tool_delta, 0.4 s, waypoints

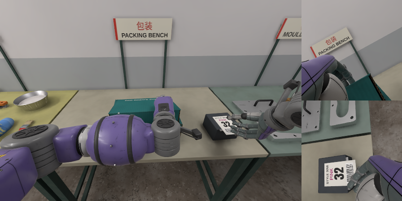R 313 333 362, -54 48 69, 65 76 -3, 29, tips 15 25 124, 21 68 125, 4 69 125, -13 69 122. L 66 324 411, 10 78 62, 5 62 -79, 52, tips 15 -11 125, 21 -77 125, 4 -79 125, -12 -78 121. Base. Head 0 33. Camera 487, 0 55 84, 100 0 0

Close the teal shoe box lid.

R498523490504498518499t500500500i500500500r500500500 L500510500480499497504t500503500i500497500m500499500r500498500 B500500500
